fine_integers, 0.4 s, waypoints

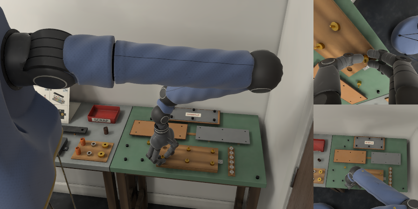R 382 -515 851, 9 -3 -100, -62 78 -8, 9, tips 0 -17 159, 15 12 159, -15 16 160. Base. Camera -705 -554 1909, 82 5 -57, 4 -100 -3
38211,-51470,85116,-10035,28927,-888,851,0,-1697,15866,1517,1240,15916,-1517,1567,16044,0,0,0

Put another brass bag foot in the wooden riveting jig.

38191,-51391,84409,-10024,28912,-896,760,0,-1686,15852,1517,1263,15938,-1517,1586,15994,1,-1,0
